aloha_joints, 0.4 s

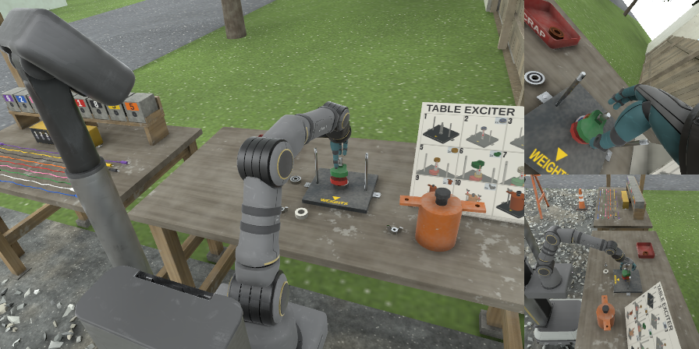R joints -7 20 -16 86 16 39 -16, 592 -23 949, 0 0 -100, 100 2 0, 64, tips 13 1 105, 20 77 105, 5 77 105. Torso joints 428. Base. Camera -334 -270 1532, 73 41 -54, 41 -90 -13
[-0.123, 0.347, -0.271, 1.496, 0.271, 0.677, -0.280, 0.79, 0.013, 0.001, 0.105, 0.020, 0.077, 0.105, 0.005, 0.077, 0.105, 0.428, 0.000, 0.000, 0.000]

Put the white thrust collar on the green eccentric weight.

[-0.260, 0.109, -0.290, 1.761, 0.090, 0.626, -0.087, 0.66, 0.013, 0.005, 0.105, 0.020, 0.072, 0.105, 0.005, 0.072, 0.105, 0.428, 0.000, 0.000, 0.000]
